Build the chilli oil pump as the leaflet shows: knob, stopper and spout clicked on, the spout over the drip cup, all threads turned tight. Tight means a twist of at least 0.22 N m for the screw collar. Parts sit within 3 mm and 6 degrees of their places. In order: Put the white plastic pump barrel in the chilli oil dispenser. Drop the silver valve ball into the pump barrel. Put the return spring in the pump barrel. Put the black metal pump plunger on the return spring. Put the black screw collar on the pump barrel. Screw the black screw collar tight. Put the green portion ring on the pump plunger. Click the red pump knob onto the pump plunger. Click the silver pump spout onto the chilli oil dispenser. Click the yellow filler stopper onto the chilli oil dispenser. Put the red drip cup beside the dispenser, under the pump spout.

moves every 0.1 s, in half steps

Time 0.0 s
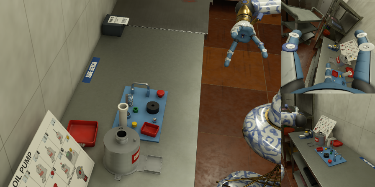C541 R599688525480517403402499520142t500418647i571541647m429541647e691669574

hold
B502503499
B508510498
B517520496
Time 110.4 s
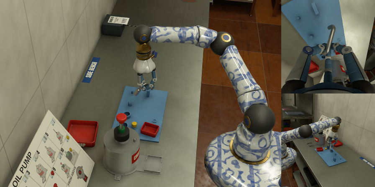C541 R512756554507599492553489416001t500491646i508504646m494504646e589705564

R492516548501486502500
R494514538503488501500e494498496
R496510529503492501500e496486491
R496504520500494500500
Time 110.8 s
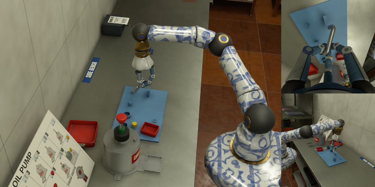C541 R511759563507599493560490421001t500491646i508504646m494504646e588705564

R497502512
Ri499500500
R500500500503500501500
hold
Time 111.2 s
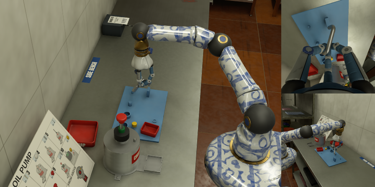C541 R511760565508599493562490422001t500491646i508504646m494504646e587706564

R500498500
hold
hold
hold
R503506501
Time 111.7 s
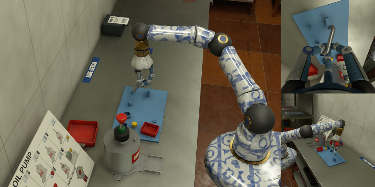C541 R511760565507600493562490422001t500491646i508504646m494504647e588705564

R504514505
R503520507
R503522505
R502522504
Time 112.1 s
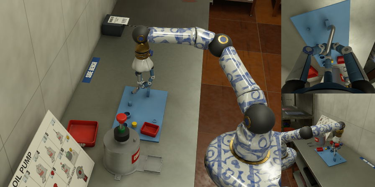C541 R511764566507599493562490422001t500491646i508504646m494504647e588707565

R500518500
R496514495
R492512493
R491512491
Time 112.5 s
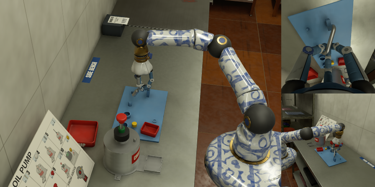C541 R510767565507599493562490422001t500491646i508504646m494504647e588708565

R492514493
R492514493
R492514493t500500499m499501500
R495512494
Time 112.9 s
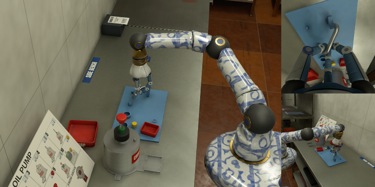C541 R509771563507599493561490422002t500490646i508504646m493504647e586710565

R496510495
Rm500500499
hold
Rt500501500
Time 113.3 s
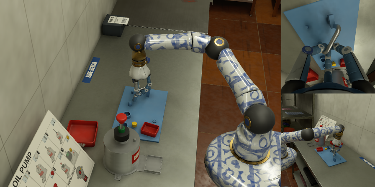C541 R508772563507599493562490422002t500490646i508504646m492505646e586711565

Rt500503499i497499498m503498498
Ri497498498
Ri497498498m505497498
hold
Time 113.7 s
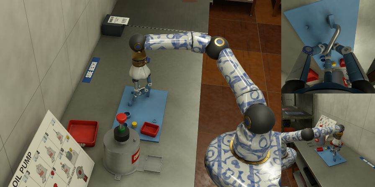C541 R508772563507600493562490422000t500491646i507504646m493504646e586711565

hold
R498504501t500502500m503498499
R496508500i498499499
R496508500t500501500
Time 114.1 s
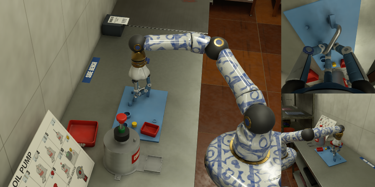C541 R508773563507599493562490422000t500491646i507504646m494504646e585711565

R496506502i499500500m502499500
R497504504499500503500
R499504503500502504500m502499499
R501502502501502506500
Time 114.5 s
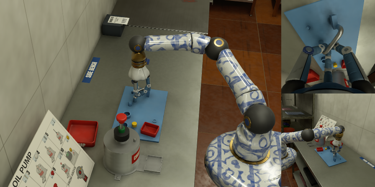C541 R507774563505600493561491421001t500491646i508504646m494504647e586712566

R500500504503500505500t500500499i500500499m499500499
R498500505503500505500
R500502504502502504500
R502500504500502504500
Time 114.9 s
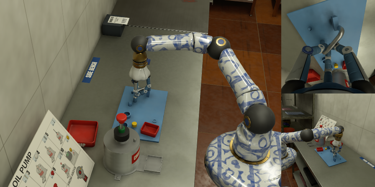C541 R507774564502600494561494421002t500491646i508504646m492504646e588711566

R500500504500502504500t500503499i497498498m503498498
R499500503503502505500
R499502503t500504499i495498498m506497498
R499500503502500504500i496498499
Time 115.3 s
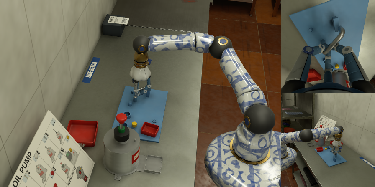C541 R507774565499600495560497420000t500492646i507504645m494504646e590711567

R500500504501500506500t500502499
R500500504m504497498
R499500503502502504500
Rt500503499
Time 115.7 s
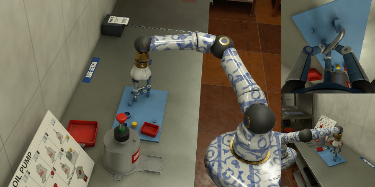C541 R506774566496600496560499420000t500491646i507504646m494504646e591711568

R500500500t500502499i497499499
Rt500502500i498499500m503498499
Rt500501500
Ri499500499m500500499
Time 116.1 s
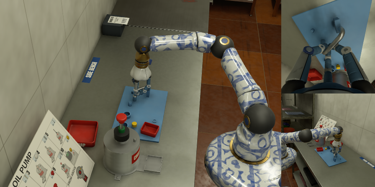C541 R506775566495600496560500420000t500491647i507504647m493504647e592711568

Rt500500499i500500499
Rm500500499
hold
hold
R501500502500502500500
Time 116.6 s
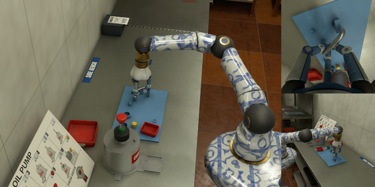C541 R506775566495600496560500420001t500491646i508504646m493504646e592711568

R501502502500504500500
R500502504500508500500
R500502504500510500500t500499501i501501501m498501501
R499500503500508500500
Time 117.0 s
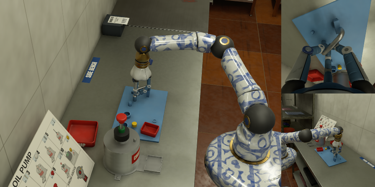C541 R506775567495600497556500417001t500491646i508504646m493504646e592711568

R501500502500504500500m499501500
hold
R500500500
Ri501501500m499501500
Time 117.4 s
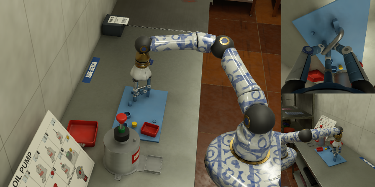C541 R506775567495600497554500416004t500490647i508505647m492505646e592711568

Rt500494500i506503500m494503500
Rt500488500i511506500m489506500
Rt500487500i512507500m488507500
Rt500491500
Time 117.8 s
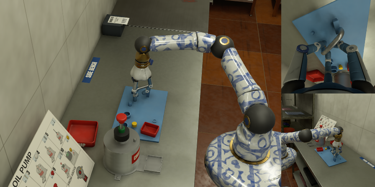C541 R506775567495600497554500416027t500478647i519511647m481511646e592711568

hold
hold
hold
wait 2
R500498500500504500500
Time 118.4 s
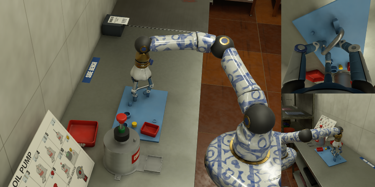C541 R506775567495600497554500416034t500475647i522512647m478513646e592711568

R500496500500506500500
R503496501500508500500
R503496501500510500500
R501496502500512500500
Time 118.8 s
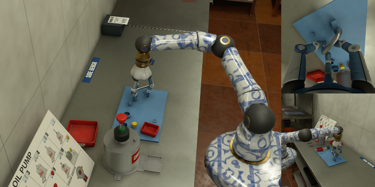C541 R507774567495600497548500412034t500475647i522512647m478513646e592710568

R501494502500510500500
R500486500500508500500
R502478499
R502478499
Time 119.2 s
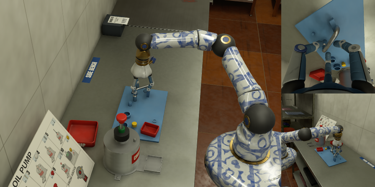C541 R507771567495600497543500410034t500475647i522512647m478513646e592708567

R500482500
hold
hold
hold
R501500502500498500500t500503500i497498500m502499500
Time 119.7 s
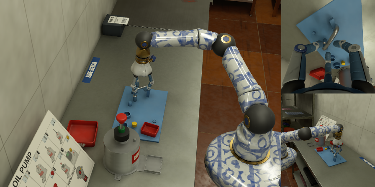C541 R507769567495600497544500410034t500475647i522512647m478513646e592708566

R499500503500496500500t500508500i493496500m506496500
Rt500511500i490494500m510494500
Rt500503499i496498499m503498499
R500500500t500510495i487493493m512493494
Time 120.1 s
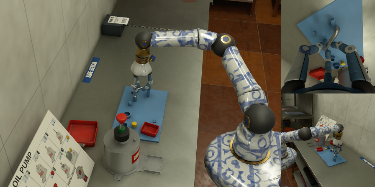C541 R506770567495600497545500411017t500484647i514508647m485508646e592708567

Rt500517491i479488486m520489487
Rt500521489i476486483m524486484
Ri483487488m517487488
Rt500517491i484487488m515488489
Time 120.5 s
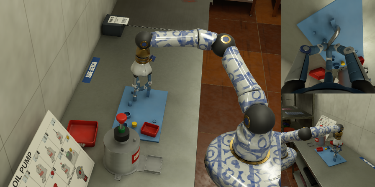C541 R506770567495600497545500411004t500488644i506507643m494507643e592708567

Rt500513494i488489491m511490492
Rt500509496i493492494m507492495
Rt500505498i498495498m502495498
Rt500503499i500496500m499497500
Rt500501499i502498500m497498500
Rt500498500i506500502m494500502
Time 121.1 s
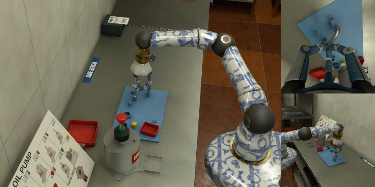C541 R506769568495600497545500411006t500487646i506507644m492507644e592708567

Rt500496501i509502503m492502503
Rt500496501i509502503m493502503
Rt500496501i508502502
Ri504501501
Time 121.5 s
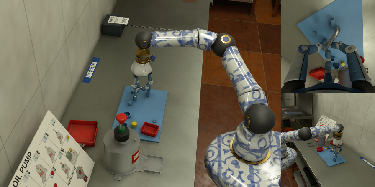C541 R506770568495600497545500411019t500482646i515509647m485509646e592708567

R500502500t500499500i501500500
Rt500503500i497498500m502499500
R500502500t500505500i495497500m504498500
Rt500505500
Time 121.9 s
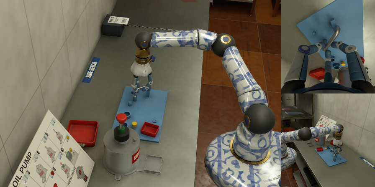C541 R506770568495600497545500411017t500483647i515508647m486508647e592708567

Rt500504498i494497497m505497497
Rt500511493i485491490m514491490
Rt500518489i478486483m522487484
Rt500520488m520486485
